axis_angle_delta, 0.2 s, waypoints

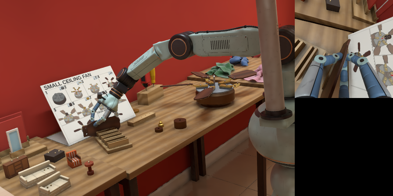R 740 261 77, 26 66 -70, 93 -37 0, 0, tips 0 -11 145, 3 4 145, -6 4 144. Base. Camera -493 1152 617, 68 -68 -29, -73 -68 -11

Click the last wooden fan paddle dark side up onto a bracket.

position: 0.0 0.0 0.9; gripper: 4.8; thumb: 0.0 3.4 -2.7; index: -3.6 -2.3 -4.6; middle: 3.7 -2.2 -4.3
base: 0.0 0.0 0.0
